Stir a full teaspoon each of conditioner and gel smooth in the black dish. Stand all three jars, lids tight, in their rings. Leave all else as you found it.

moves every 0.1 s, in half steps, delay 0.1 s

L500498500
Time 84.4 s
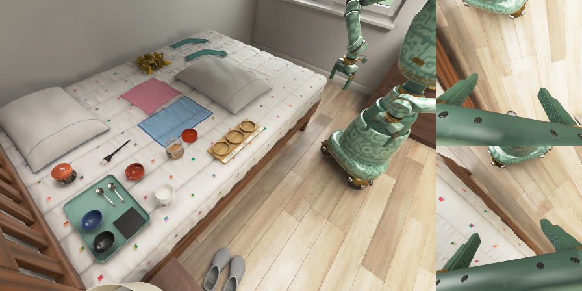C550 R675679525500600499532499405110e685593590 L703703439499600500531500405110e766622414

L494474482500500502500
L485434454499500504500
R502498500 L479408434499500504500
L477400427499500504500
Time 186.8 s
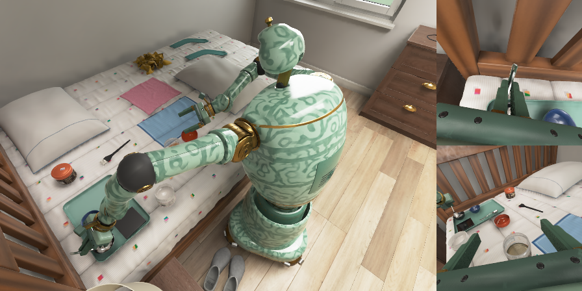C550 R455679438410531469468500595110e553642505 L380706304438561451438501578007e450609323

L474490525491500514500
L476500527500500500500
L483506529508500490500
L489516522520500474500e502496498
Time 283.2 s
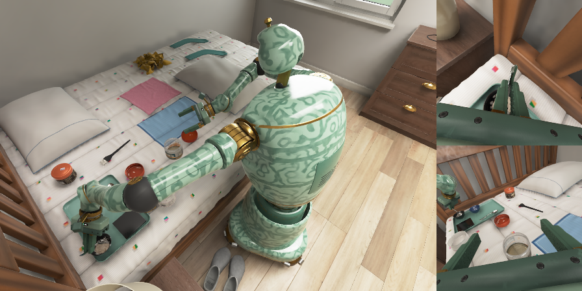C550 R455680438410531470468500595110e553642505 L383711305486576436402500522006e449630319

L452484494477562511500
L471476500465566519500
L492474507462560526500
L510482500475546519500
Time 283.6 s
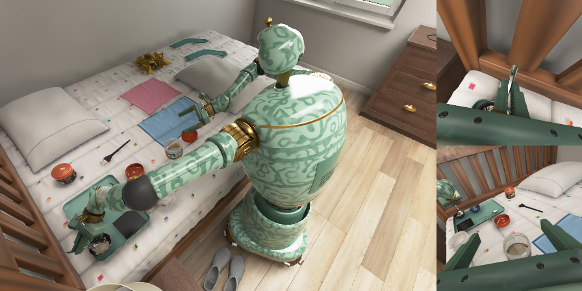C550 R455679438410531469468500595110e553642505 L374707305452559436420500560006e449626318

L519494488493526505500
L525506477508498491500
L530514476520474482500
L535516479527452479500
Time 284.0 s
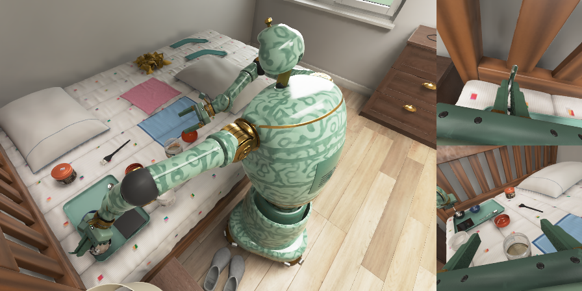C550 R455679438410531469468500595110e553642505 L379708301447559439425500566006e451618318

L540516486529438482500
L543514501525432487500
L538512514518434492500
L519506525509450496500
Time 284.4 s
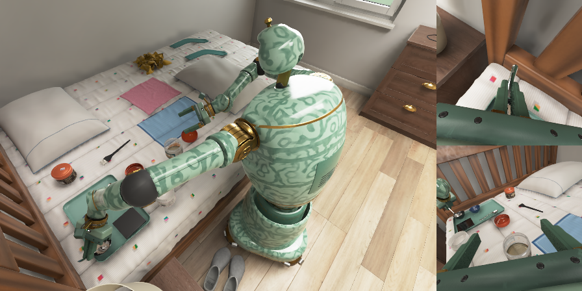C550 R455679438410531470468500595110e553642505 L386710300479573436405499531006e450621319

L496502528504470499500
L470502516500496500500
L453502502498520500500
L448496495491544504500
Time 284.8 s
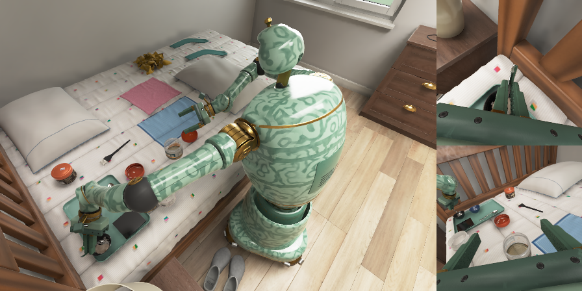C550 R455679438410531470468500595110e553642505 L384711304490576435401500516006e448631320

L452486494479560510500
L469476500466566517500
L488472508460564522500
L505482505473550519500
